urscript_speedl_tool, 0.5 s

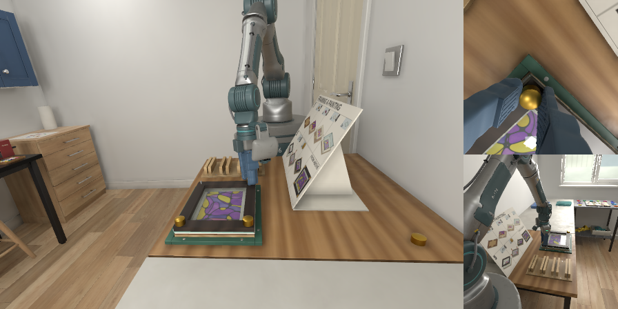R 39 303 629, 3 100 -8, 37 -8 -93, 23. Base. Camera 352, -3 32 95, 100 8 0

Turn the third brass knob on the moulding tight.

speedl(in_tool([-0.021, -0.014, -0.001, 0.00, -0.19, 2.17]), a=5)
rq_move(254)
set_base([0.000, 0.000, 0.000])
